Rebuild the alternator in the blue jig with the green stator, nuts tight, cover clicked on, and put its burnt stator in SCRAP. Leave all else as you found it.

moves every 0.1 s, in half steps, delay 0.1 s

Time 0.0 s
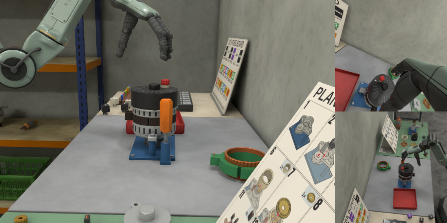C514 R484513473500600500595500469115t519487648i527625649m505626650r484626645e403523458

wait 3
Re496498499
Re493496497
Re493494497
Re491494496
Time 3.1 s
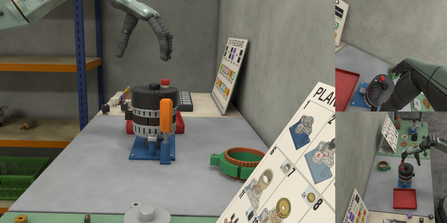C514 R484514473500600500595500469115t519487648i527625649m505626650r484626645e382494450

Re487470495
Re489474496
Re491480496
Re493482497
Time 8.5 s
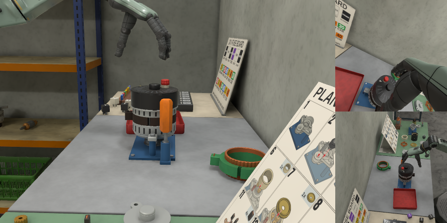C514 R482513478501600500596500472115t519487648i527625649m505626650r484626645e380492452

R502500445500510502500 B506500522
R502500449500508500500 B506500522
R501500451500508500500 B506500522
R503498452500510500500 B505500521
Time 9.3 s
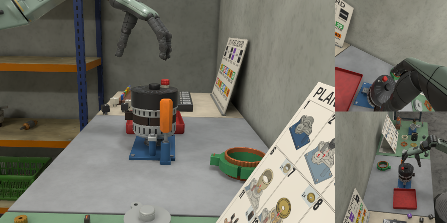C514 R483513476500600500596500471115t519487648i527625649m505626650r484626645e380494453

R504500458500508500500 B504500517
R503500462500506500500 B504500516
R501500462498506500500 B504500515
R501498464498506500500 B504500514
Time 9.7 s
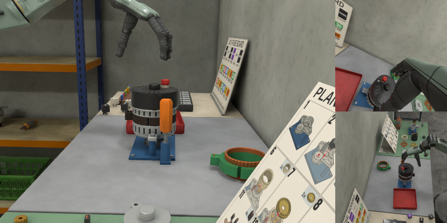C514 R483513476500600501596500471115t519487648i527625649m505626650r484626645e380494454

R502500466500506500500 B503500513
R502500468500506500500 B503500512
R502500470500506500500 B503500511
R501500474500506500500 B503500509
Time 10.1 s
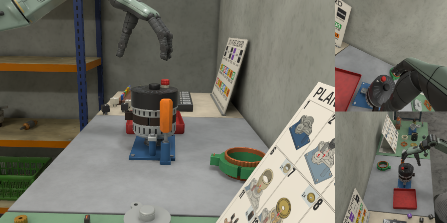C514 R484513475500600500596500470115t519487648i527625649m505626650r484626645e381494454

R501500476 B502500508
R502500478498504500500 B502500508
R502500480 B502500507
R501500484500504500500 B501500505
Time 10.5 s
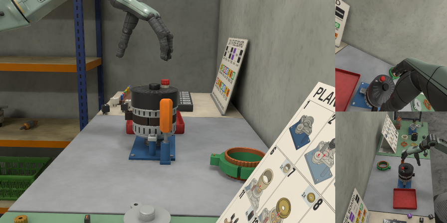C514 R484513474500600500595500470115t519487648i527625649m505626650r484626645e381495454

R501500486 B501500504
R500498488500502500500 B501500503
R502498490
R503500493500502500500
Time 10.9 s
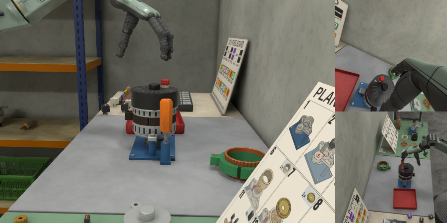C514 R484513472500600500595500469115t519487648i527625649m505626650r484626645e381495455

R501500494
R501500496
R500500498
hold
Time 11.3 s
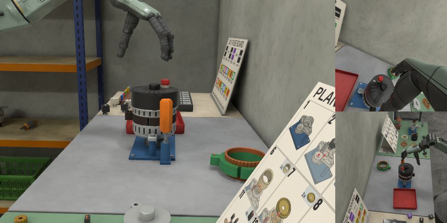C514 R484513471500600500595500468115t519487648i527625649m505626650r484626645e381495454

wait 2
Ri498500500m500490500r500497500
Ri496500500m500464493r500471500
Ri494500499m501438469r501436480
Ri494500499m502443451r502433450
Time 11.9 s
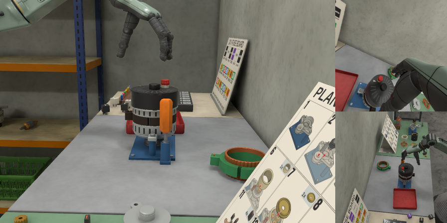C514 R484513471500600500595500468111t519487648i525625649m505610649r484616646e381495454

Rm504469451r503458443
Rr502487462
hold
Rr500500493
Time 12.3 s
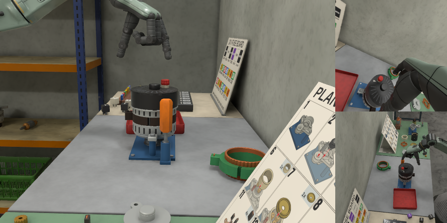C514 R484513471500600500595500468083t520487647i519625648m508553592r487548588e381495454

Rr500501495
hold
Rt500501500i500496501
R500498500500506500500t500504501i500490502
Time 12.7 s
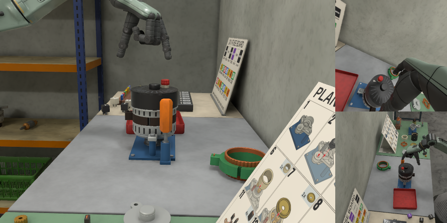C514 R484513471500600500595500468083t519487647i519625648m508553590r487548580e381495454

R500496500500512500500t500507501i500487502
R500494500500520500500t500509501i500487501
R500492500500530500500t500510500i500489500
R500490500500534500500t500510500i500490500
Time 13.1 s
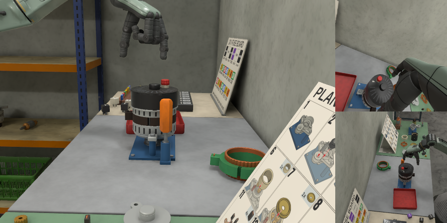C514 R484513471500600500592500460068t520495649i519611650m508553590r487548580e382494455

R500490500500534500500t500510500i500490500
R500488502498534502500t500510500i500490500
R500490502498532502500t500511500i500489500
R502492500500524500500t500511500i500489500
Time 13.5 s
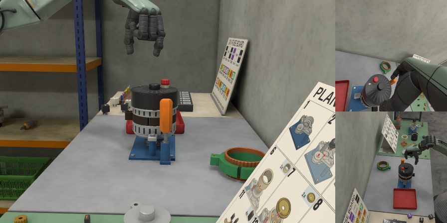C514 R484510471500600500578500437048t520507649i519597650m508553590r487548580e387493459

R500496500500516500500t500511500i501489500
Rt499510500i500494500
R500498500500502500500t500510500i501494500
Rt500510500i500496500
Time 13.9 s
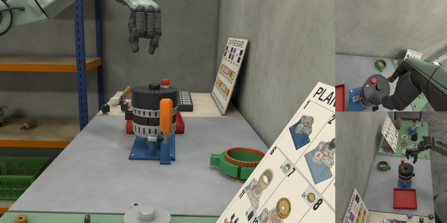C514 R485509471500600500569500427028t520521649i520584650m508553590r487548580e390491461

Rt501504499i501492498m500500499r500500499
Rt500499500i500499500r500499500
Rt500501500r500500501
Rt500504500i500498500r500501500
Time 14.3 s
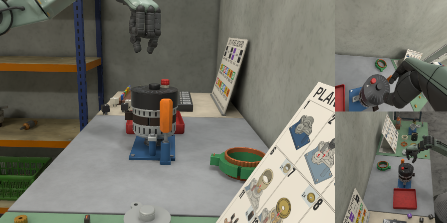C514 R485509471500600500569500427019t520528649i521579650m508553589r487548580e390491461

Rt501519496i502483495m500500497r500501497
Rt500501500i500501500m500500501r500500499
Rt500497501r500499501
Rm500500502
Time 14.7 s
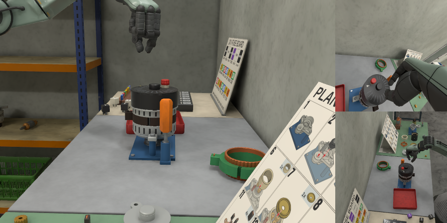C514 R485509471500600500569500427008t520536648i521574649m508552589r487549578e390491461

R504504499500506500500r500500501
R512510500500512500500
R524518503500520500500
R534524502500528500500
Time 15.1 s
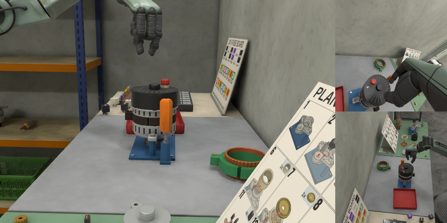C514 R486511471500600500564500423015t520532649i521580650m508553590r487548580e391491462

R538528503500532500500
R538530503500534500500
R536528503500534500500
R534526502500530500500
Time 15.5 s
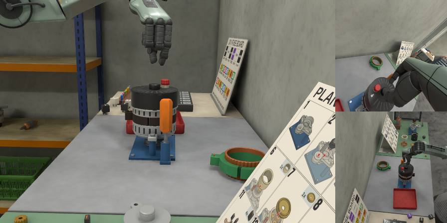C514 R495517472500600500543500410015t520532649i521580650m508553590r487548580e400486465

R526520501500522500500
R518512501500516500500
R508504500
R502500500
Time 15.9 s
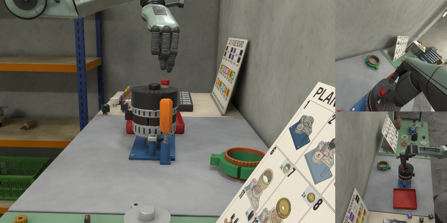C514 R500521472499600500528500404015t520532649i521580650m508553590r487548580e409480468

R500500500500500498500
hold
hold
hold
hold
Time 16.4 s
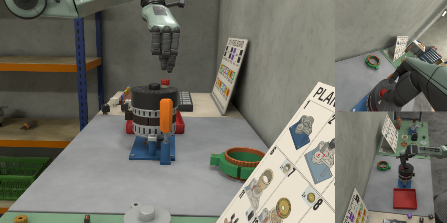C514 R500521472500600500528500404015t520532649i521580650m508553590r487548580e409480468

R498504500500506500500
R498512502500512500500
R497520504500518500500
R497526504500524500500
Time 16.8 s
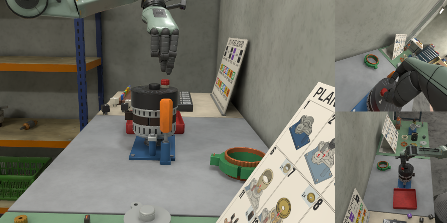C514 R499523472500600500522500402015t520532649i521580650m508553590r487548580e410480469

R498524502500524500500
R498520502500520502500
R500516500500516500500
R500516500500514500500
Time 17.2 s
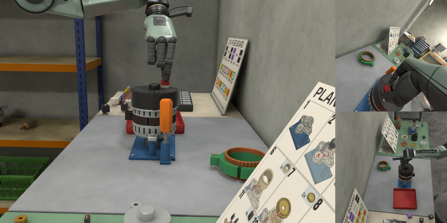C514 R499528473500600500505500400015t520532649i521580650m508553590r487548580e413477471

R500514500500510500500
R500510500500508500500
hold
hold
